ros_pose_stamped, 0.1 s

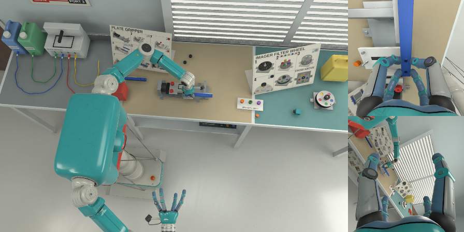R 420 -233 531, -10 99 -7, 92 12 36, 126, tips 0 -73 123, 72 0 123, 0 72 123, -72 0 123. L 445 432 97, 3 1 -100, 70 -71 2, 25, tips 0 19 122, 19 0 123, 0 -19 122, -20 0 122. Base. Camera 528 -316 1814, -9 32 -94, 99 10 -6
right_pose: {position: {x: 0.4198, y: -0.2332, z: 0.5315}, orientation: {x: -0.382, y: -0.626, z: -0.542, w: 0.411}}
right_gripper: {position: 0.1261}
right_thumb: {thumb_x: 0.0000, thumb_y: -0.0726, thumb_z: 0.1232}
right_index: {index_x: 0.0724, index_y: 0.0000, index_z: 0.1233}
right_middle: {middle_x: 0.0000, middle_y: 0.0724, middle_z: 0.1233}
right_ring: {ring_x: -0.0724, ring_y: 0.0000, ring_z: 0.1233}
left_pose: {position: {x: 0.4455, y: 0.4321, z: 0.0965}, orientation: {x: 0.925, y: 0.378, z: 0.017, w: 0.002}}
left_gripper: {position: 0.0246}
left_thumb: {thumb_x: 0.0000, thumb_y: 0.0188, thumb_z: 0.1221}
left_index: {index_x: 0.0192, index_y: 0.0000, index_z: 0.1226}
left_middle: {middle_x: 0.0000, middle_y: -0.0192, middle_z: 0.1221}
left_ring: {ring_x: -0.0198, ring_y: 0.0000, ring_z: 0.1220}
base: {forward: 0.0000, left: 0.0000, turn_left: 0.000}

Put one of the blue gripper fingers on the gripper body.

right_pose: {position: {x: 0.4196, y: -0.2331, z: 0.5315}, orientation: {x: -0.382, y: -0.626, z: -0.542, w: 0.411}}
left_pose: {position: {x: 0.4462, y: 0.4322, z: 0.0952}, orientation: {x: 0.924, y: 0.382, z: 0.014, w: -0.002}}
left_gripper: {position: 0.0099}
left_thumb: {thumb_x: 0.0000, thumb_y: -0.0047, thumb_z: 0.1077}
left_index: {index_x: -0.0148, index_y: -0.0020, index_z: 0.0985}
left_middle: {middle_x: -0.0020, middle_y: 0.0128, middle_z: 0.1001}
left_ring: {ring_x: 0.0122, ring_y: -0.0020, ring_z: 0.1000}
